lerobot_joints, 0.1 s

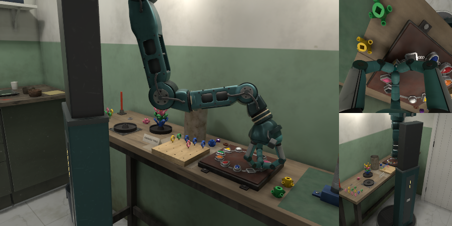R joints 38 7 95 -19 -65 -150, 379 -273 880, 2 -1 -100, -43 90 -2, 9, tips 0 -13 133, 11 6 133, -11 6 133. Torso joints 791. Base. Camera -208 -783 1254, 43 86 -27, 90 -44 3
{"j1.pos": 37.8, "j2.pos": 6.9, "j3.pos": 94.5, "j4.pos": -18.9, "j5.pos": -64.9, "j6.pos": -150.5, "grip.pos": 6, "thumb_x.pos": 0.0, "thumb_y.pos": -12.7, "thumb_z.pos": 133.5, "index_x.pos": 11.2, "index_y.pos": 6.4, "index_z.pos": 133.4, "middle_x.pos": -11.0, "middle_y.pos": 6.3, "middle_z.pos": 133.4, "t1.pos": 790.8, "forward.pos": 0.0, "left.pos": 0.0, "turn_left.pos": 0.0}

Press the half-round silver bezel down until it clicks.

{"j1.pos": 37.8, "j2.pos": 7.2, "j3.pos": 93.6, "j4.pos": -18.7, "j5.pos": -65.3, "j6.pos": -150.6, "grip.pos": 6, "thumb_x.pos": 0.0, "thumb_y.pos": -13.3, "thumb_z.pos": 135.9, "index_x.pos": 11.1, "index_y.pos": 6.4, "index_z.pos": 135.4, "middle_x.pos": -10.8, "middle_y.pos": 6.2, "middle_z.pos": 135.8, "t1.pos": 789.7, "forward.pos": 0.0, "left.pos": 0.0, "turn_left.pos": 0.0}
